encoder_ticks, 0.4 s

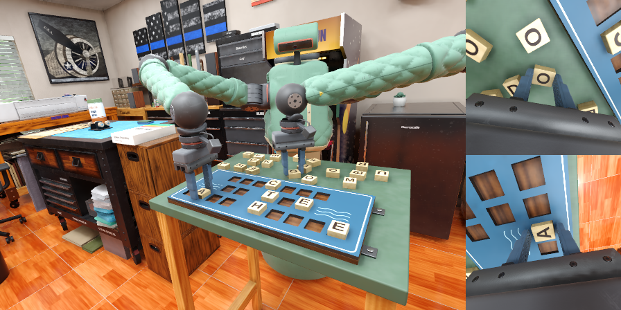R joints 117 40 -125 90 -69 74 -26, 865 -275 32, 0 0 -100, 92 -39 0, 46. L joints 105 25 -103 106 100 -80 94, 708 -39 23, 0 0 -100, 28 -96 0, 35. Torso joints 508. Base. Camera 1390 -45 297, -92 -24 -30, -22 97 -10
3376,2502,627,3076,1259,2885,1753,46,3241,2331,873,3252,3191,1139,3123,35,508,0,0,2048

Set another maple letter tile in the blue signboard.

3388,2505,633,3078,1265,2899,1764,46,3249,2334,887,3249,3201,1129,3103,24,508,0,0,2048
